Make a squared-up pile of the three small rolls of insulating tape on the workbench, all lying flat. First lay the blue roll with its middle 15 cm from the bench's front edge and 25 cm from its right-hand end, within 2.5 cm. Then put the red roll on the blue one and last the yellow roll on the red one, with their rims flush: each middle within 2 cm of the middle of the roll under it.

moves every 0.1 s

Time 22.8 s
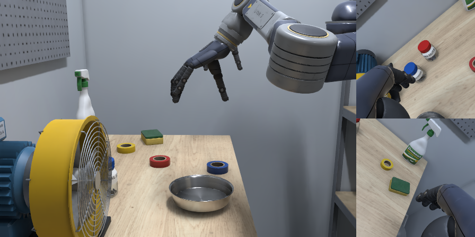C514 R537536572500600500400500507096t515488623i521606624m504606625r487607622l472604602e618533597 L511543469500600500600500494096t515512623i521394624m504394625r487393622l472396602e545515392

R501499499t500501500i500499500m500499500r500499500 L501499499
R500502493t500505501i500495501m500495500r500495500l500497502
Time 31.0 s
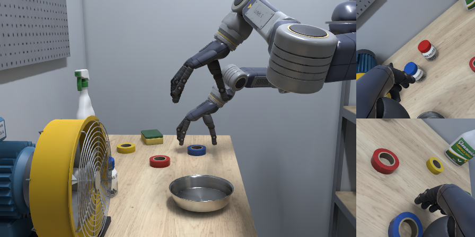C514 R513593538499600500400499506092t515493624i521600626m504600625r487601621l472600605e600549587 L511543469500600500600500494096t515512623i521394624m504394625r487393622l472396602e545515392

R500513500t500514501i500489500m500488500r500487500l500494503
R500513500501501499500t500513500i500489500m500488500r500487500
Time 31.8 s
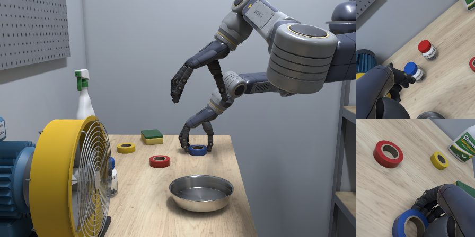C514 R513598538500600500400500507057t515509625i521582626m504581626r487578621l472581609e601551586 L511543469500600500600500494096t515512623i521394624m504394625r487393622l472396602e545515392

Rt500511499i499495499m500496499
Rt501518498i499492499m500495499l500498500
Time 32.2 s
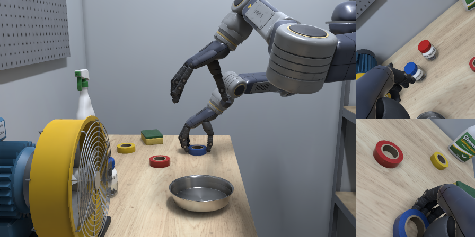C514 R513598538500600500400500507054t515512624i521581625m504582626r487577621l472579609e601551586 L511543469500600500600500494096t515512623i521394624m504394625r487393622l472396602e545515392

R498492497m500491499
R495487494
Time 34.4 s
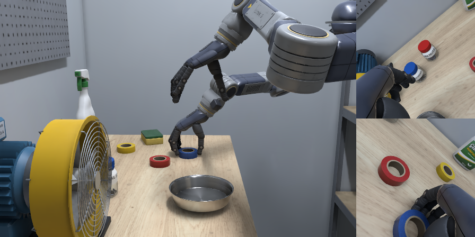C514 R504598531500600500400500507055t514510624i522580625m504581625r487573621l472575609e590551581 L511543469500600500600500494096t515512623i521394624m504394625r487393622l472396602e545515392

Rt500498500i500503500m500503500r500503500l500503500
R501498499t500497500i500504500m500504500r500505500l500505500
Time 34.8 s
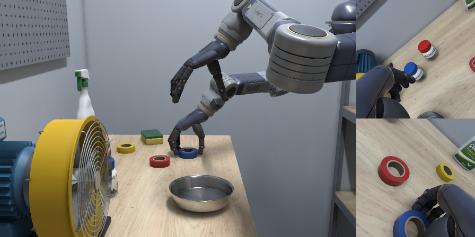C514 R505598531500600500400500507064t515506624i521585625m504585625r487579622l472581610e590550581 L511544469500600500600500494096t515512623i521394624m504394625r487393622l472396602e545515392

R494481493500499501500t500486500m500515500r500521500l500517496
R486478485i500510500
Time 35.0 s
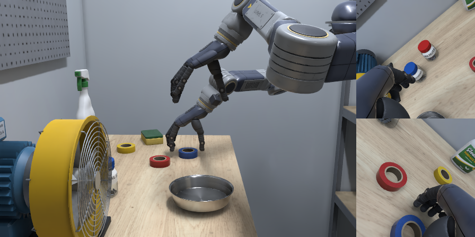C514 R503594529500600500400500506085t514496625i521596625m504596626r487595622l472594607e588549581 L511543469500600500600500494096t515512623i521394624m504394625r487393622l472396602e545515392

R478478478t501497500r500506500l500506497e468485486
R472484472r500502500e463485479
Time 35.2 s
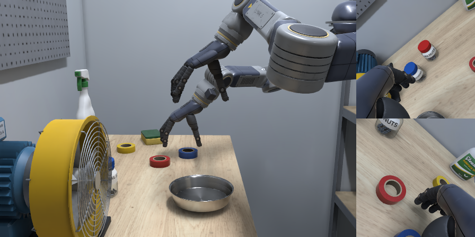C514 R498589525500600500400500506092t515493624i522600625m504600625r487600622l472598605e581546578 L511543469500600500600500494096t515512623i521394624m504394625r487393622l472396602e545515392

R468492469e464489473
R472501472499500500500e471494473
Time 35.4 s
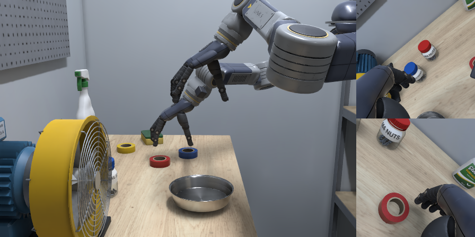C514 R491587518500600500400500506092t515493625i521600626m504600625r487601622l473597606e573543573 L510543469500600500600500494096t515512623i521394624m504394625r487393622l472396602e545515392

R478507478
R487510487
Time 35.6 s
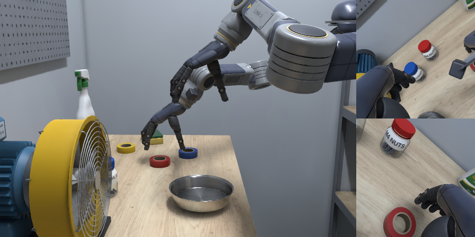C514 R485589513501600500400501506092t515493625i521600626m504600625r487601622l473597606e568542568 L510544469500600500600500494096t515512623i521394624m504394625r487393622l472396602e545515392

R495511494
R499507498
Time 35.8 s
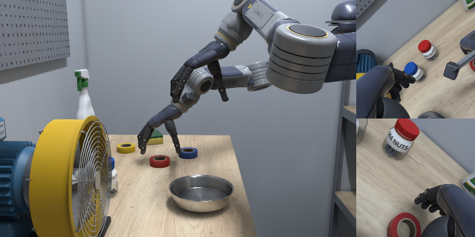C514 R484591512500600500400500506092t515493625i521600626m504600625r487601622l473597606e567543566 L511544469500600500600500494096t515512623i521394624m504394625r487393622l472396602e545515392

hold
hold
hold
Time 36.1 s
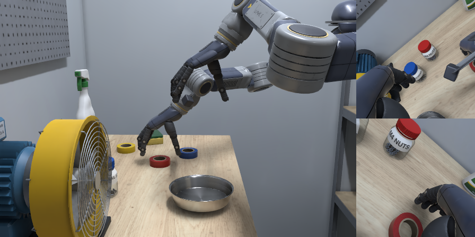C514 R483592511500600500400500506092t515493625i521600626m504600625r487601622l473597606e567544565 L511543469500600500600500494096t515512623i521394624m504394625r487393622l472396602e545515392

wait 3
R501498500
hold
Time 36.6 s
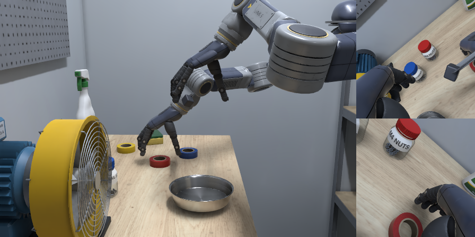C514 R483592511500600499400500506092t515493625i521600626m504600625r487601622l473597606e567544565 L511543469500600500600500494096t515512623i521394624m504394625r487393622l472396602e545515392

R501499500
hold
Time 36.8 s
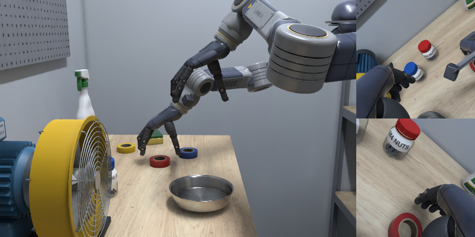C514 R483592511500600499400500506092t515493625i521600626m504600625r487601622l473597606e567544565 L511543469500600500600500494096t515512623i521394624m504394625r487393622l472396602e545515392

R501504500t500507500i500492500m500492500r500492500l500491503
R500511501t500511500i500488500m500488500r500489500l500488503
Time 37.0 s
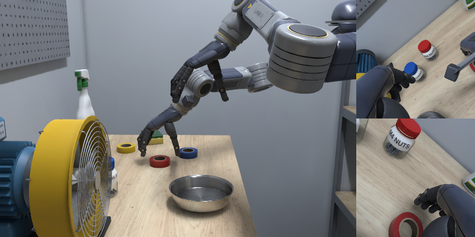C514 R483593512500600499400500506084t515497625i521595626m504596625r487597622l473591608e567544565 L511543469500600500600500494096t515512623i521394624m504394625r487393622l472396602e545515392

R500515501i500489500m500488500r500489500l500487502
R501513500t500509500i500490500m500488500r500489500l499491500
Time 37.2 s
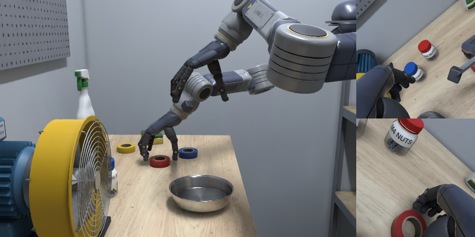C514 R483597512500600499400500506069t515504625i521588626m504588625r487590622l473582611e568546565 L511543469500600500600500494096t515512623i521394624m504394625r487393622l472396602e545515392

R501509500501501500500t500510500i500489500m500488500r500488500
Rt500510500i500489500m500490500r500489500l499499499
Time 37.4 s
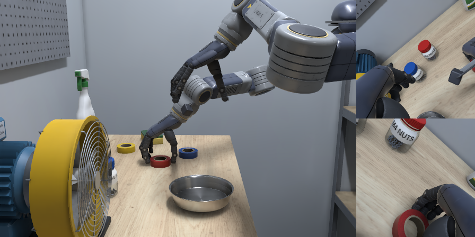C514 R483598512500600500400500507057t515509625i521581626m504581626r487582622l472579610e568547564 L511543469500600500600500494096t515512623i521394624m504394625r487393622l472396602e545515392

Rt500509500i500496500m500495500r500495500l500500499
Rt500500499m500499500r500495500l500498500
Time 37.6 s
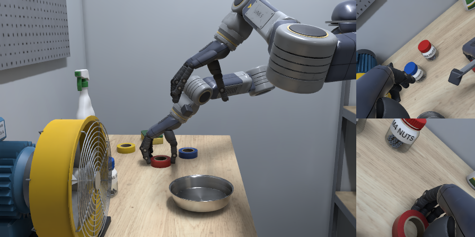C514 R483598512500600500400500507056t515509625i522580626m504580626r487579622l472579609e568547564 L511543469500600500600500494096t515512623i521394624m504394625r487393622l472396602e545515392

Rt500507499i499496499m500498499
Rt500514499i499492499m500496499
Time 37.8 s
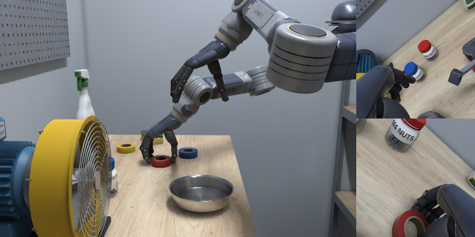C514 R483598512500600500400500507055t515509624i521580625m504580625r487576622l472577609e568547564 L511543469500600500600500494096t515512623i521394624m504394625r487393622l472396602e545515392

Rt500517499m500495499
Rt501519498i500489499m500492499r500498500l500499500
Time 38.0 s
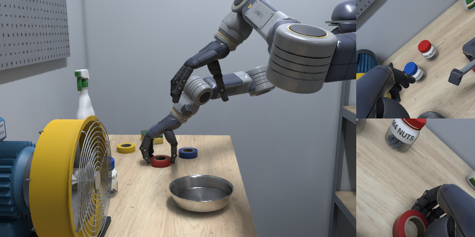C514 R483598512500600500400500507054t515511625i521580625m504580625r487575622l472577609e568547564 L511544469500600500600500494096t515512623i521394624m504394625r487393622l472396602e545515392

Rr500496500l500497500
R502495500
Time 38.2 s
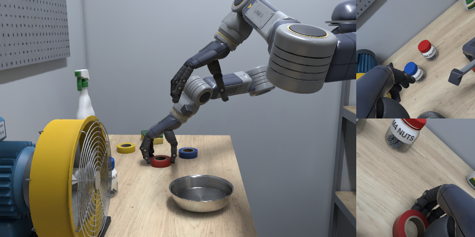C514 R483598512500600500400500507054t515511625i521579626m504580626r487573622l472575609e568547564 L511543469500600500600500494096t515512623i521394624m504394625r487393622l472396602e545515392

R504487501e499493505
R509479507e503491511
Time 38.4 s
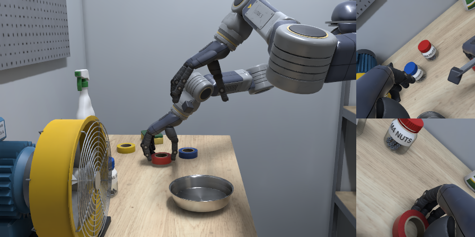C514 R484595513500600500400500507054t516511624i521579626m504580626r487572622l472574609e568546565 L511544469500600500600500494096t515512623i521394624m504394625r487393622l472396602e545515392

R517476514e510492518
R525479522e519496524
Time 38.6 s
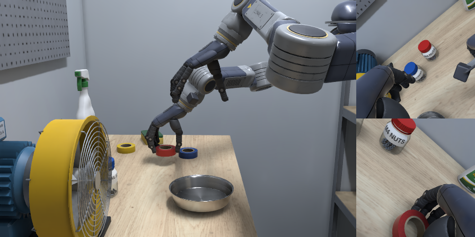C514 R488590516500600500400500507054t516511624i521579626m504580626r487572622l472574609e570544569 L510543469500600500600500494096t515512623i521394624m504394625r487393622l472396602e545515392

R533486529e529501529
R534494530499499500500e533505527
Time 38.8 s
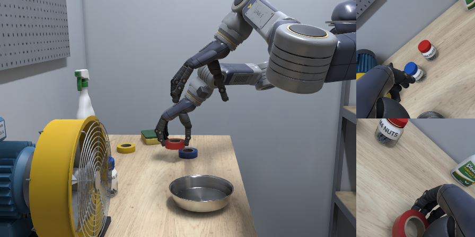C514 R496587523499600500400499507054t516511624i521579626m504580626r487572622l472574609e577544576 L511543469500600500600500494096t515512623i521394624m504394625r487393622l472396602e545515392

R530502526e532507522
R523508519
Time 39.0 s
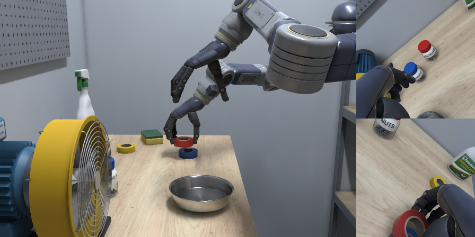C514 R502588529499600499400499506054t516511624i521579626m504580626r487572622l472574609e584546581 L511543469500600500600500494096t515512623i521394624m504394625r487393622l472396602e545515392

R514513511
R507514505
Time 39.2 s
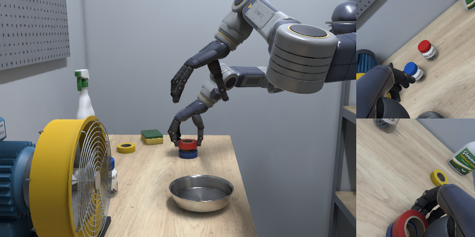C514 R504592531500600499400500506054t516511624i521579626m504580626r487572622l472574609e589548583 L511543469500600500600500494096t515512623i521394624m504394625r487393622l472396602e545515392

R503511501
R501505499
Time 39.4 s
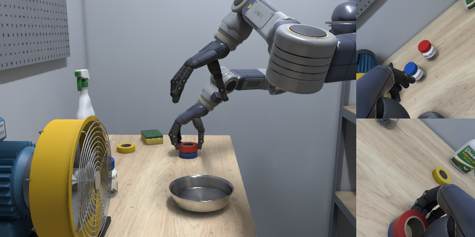C514 R504594531500600499400500506054t516511624i521579626m504580626r487572622l472574609e590549582 L511543469500600500600500494096t515512623i521394624m504394625r487393622l472396602e545515392

hold
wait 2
R501501500t500509499i500495499m500496499
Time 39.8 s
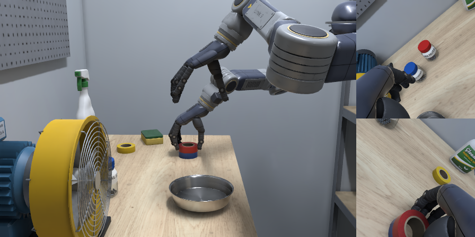C514 R504594531500600499400500506054t516510624i521579626m504580626r487572622l472574609e590549582 L511543469500600500600500494096t515512623i521394624m504394625r487393622l472396602e545515392

Rt500501500i500499500m500499500
Rt500499500i500502500m500502500r500502500l500502500
Rt500498500i500503500m500503500r500504500l500503500
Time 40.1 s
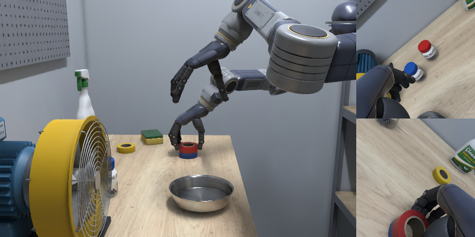C514 R504594531500600500400500506057t516509624i522581626m504581626r487573622l472575610e590549582 L511543469500600500600500494096t515512623i521394624m504394625r487393622l472396602e545515392

R501498499t500497500i500504500m500504500r500505500l500505500
R500493500t500493500i500509500m500509500r500512500l500511500
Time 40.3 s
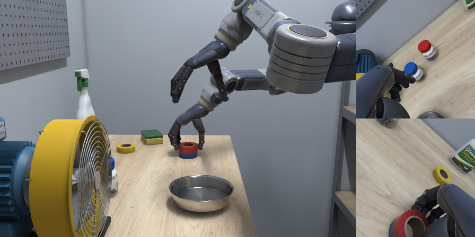C514 R504594531500600499400500506061t516507624i522583626m504583626r487576622l472578610e590549582 L511544469500600500600500494096t515512623i521394624m504394625r487393622l472396602e545515392

R497485500t500486500i500516500m500516500r500518501l500521496
R492478501500501500500t500487500m500516500r500518500l500520495
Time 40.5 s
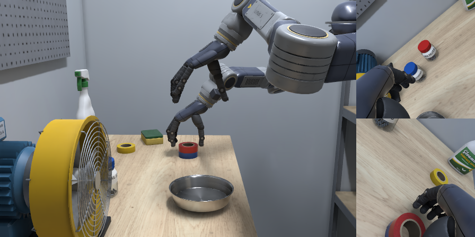C514 R503590531500600499400500506080t516498625i522594626m503593626r487588623l472592608e589548582 L511543469500600500600500494096t515512623i521394624m504394625r487393622l472396602e545515392

R480475505i499510500r500516499e482481498
R468477509500501500500e477479495
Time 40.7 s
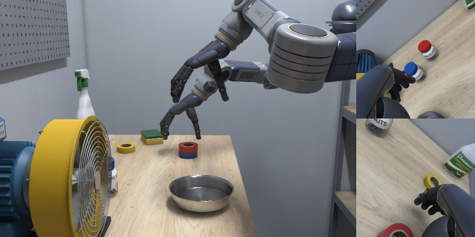C514 R498584533500600500400500507091t515493624i521599626m503600626r487598622l472600605e585544582 L511543469500600500600500494096t515512623i521394624m504394625r487393622l472396602e545515392

R458483512e473482489
R453490513501501501500e472487484
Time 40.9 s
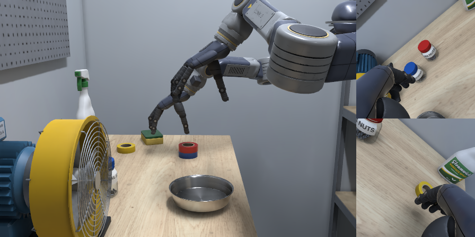C514 R488582536500600500400500508092t515493624i521600626m503600626r487600622l472600605e580540580 L511544469500600500600500494096t515512623i521394624m504394625r487393622l472396602e545515392

R451496513501502501500e471488480
R451502514e471490476
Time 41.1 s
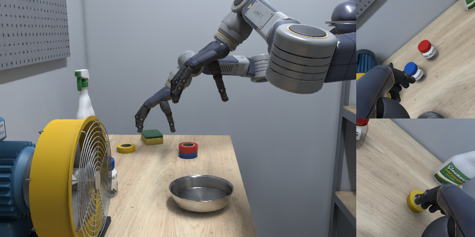C514 R476581539500600500400500509092t515493624i521600626m503601626r487600622l472600605e573537576 L511544469500600500600500494096t515512623i521394624m504394625r487393622l472396602e545515392

R451507514500501501500e471492471
R454512513500501501500e470494466
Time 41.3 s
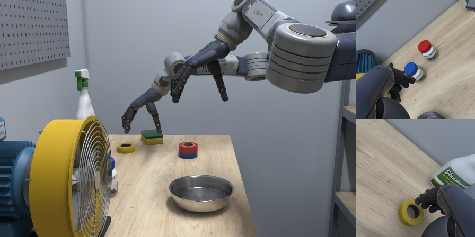C514 R465583542501600500400501510092t515493624i521600626m503601626r487600622l472600605e567535570 L511543469500600500600500494096t515512623i521394624m504394625r487393622l472396602e545515392

R461515511501502501500
R470517509
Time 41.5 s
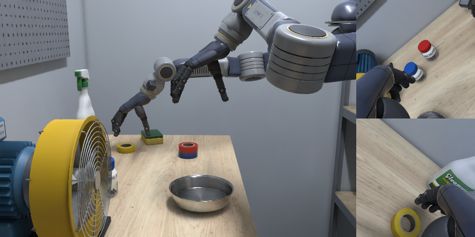C514 R457587544501600500401501511092t515493624i521600626m503601626r487600622l472600605e561534562 L511544469500600500600500494096t515512623i521394624m504394625r487393622l472396602e545515392

R483516506
R493514503
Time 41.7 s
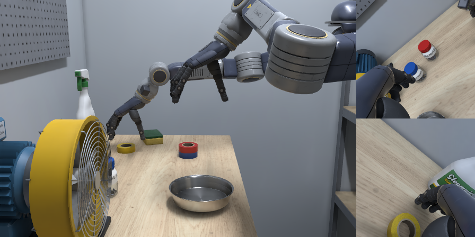C514 R454590545500600500401500511092t515493624i521600626m503601626r487600622l472600605e558534557 L510544469500600500600500494096t515512623i521394624m504394625r487393622l472396602e545515392

R499508502
R501503501
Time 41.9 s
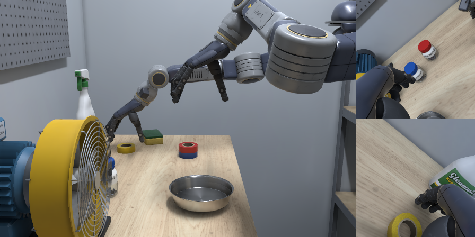C514 R453592546500600500401500511092t515493624i521600626m503601626r487600622l472600605e557535555 L511543469500600500600500494096t515512623i521394624m504394625r487393622l472396602e545515392

R502500500
hold
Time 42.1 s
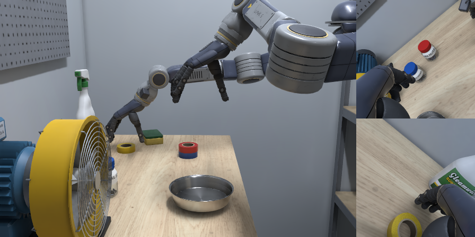C514 R453592546500600500401500511092t515493624i521600626m503601626r487600622l472600605e557535555 L511543469500600500600500494096t515512623i521394624m504394625r487393622l472396602e545515392

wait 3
R502499499
hold
hold
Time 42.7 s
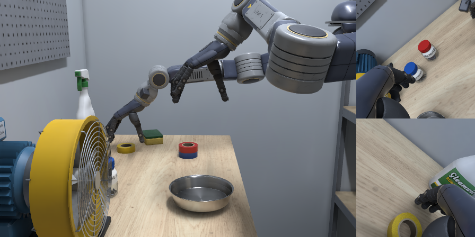C514 R453592546500600501401500511092t515493624i521600626m503601626r487600622l472600605e557535555 L511543469500600500600500494096t515512623i521394624m504394625r487393622l472396602e545515392

R502506499t500509500i500493500m501493500r500491500l500493503
R502513499499501500500t500512500i500489500m501489500r500488500l501490504
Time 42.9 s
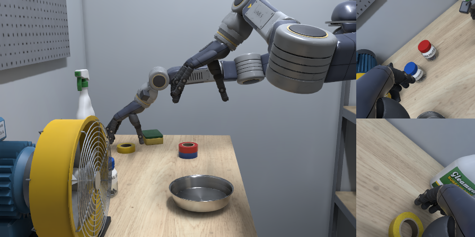C514 R453594546500600500401500511084t516497625i521596626m504597626r487596622l472597606e557536555 L511543469500600500600500494096t515512623i521394624m504394625r487393622l472396602e545515392

R502514499t499511500m500489500r500488500
R502510500t499510499i500491499m500489499r500488500l500491502
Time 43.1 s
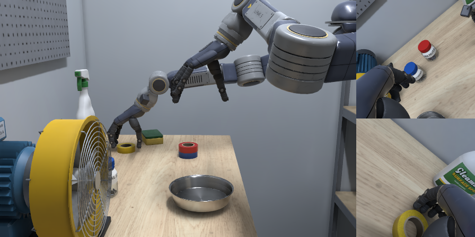C514 R453597546500600500401500512070t515505625i521589626m504590626r487588622l473591608e557537554 L511544469500600500600500494096t515512623i521394624m504394625r487393622l472396602e545515392

R502505500t499511500i500491500m500488500r500488500l500492501
R502501499t500512500i500489500m500488500r500494500
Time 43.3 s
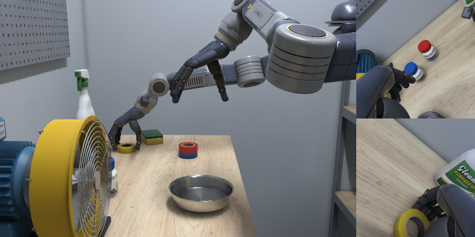C514 R453598546500600500401500512058t515510624i521583626m504583625r487580622l473584609e557538553 L511544469500600500600500494096t515512623i521394624m504394625r487393622l472396602e545515392

R502499499t500503500i500499500m500499500r500497500l500496500
Rt501508499i500499499m500500499
